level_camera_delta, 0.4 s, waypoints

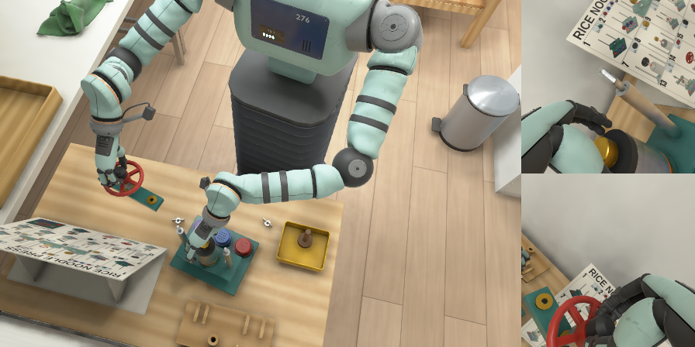R -302 789 396, 0 100 0, -25 0 -97, 20, tips 14 19 104, 19 52 105, 5 52 105. L -133 988 295, 2 100 -2, 64 0 77, 72, tips 12 3 105, 20 -81 106, 5 -82 105. Base. Camera 1164, 1 89 45, 100 -1 0

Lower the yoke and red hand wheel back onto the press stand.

R503498499500500500485t501518495i499491497m500492496 L503477502500500500501t501500500i500500500m500500500 B500500500
